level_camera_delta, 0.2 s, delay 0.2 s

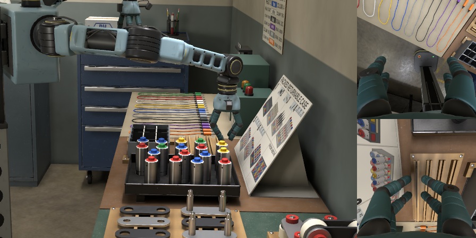R 162 510 1756, 0 100 1, -100 0 -2, 18, tips 19 -17 131, 19 17 132, -19 17 131, -19 -17 131. L -181 266 2235, 0 100 0, 44 0 -90, 112, tips 19 66 131, 19 -66 131, -19 -66 131, -19 66 131. Base. Camera 603, 1 26 97, 100 -3 0

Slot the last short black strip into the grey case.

R500512500500500500487t500506500i500493500m500494500r500505500 L500500500500500500500 B500500500
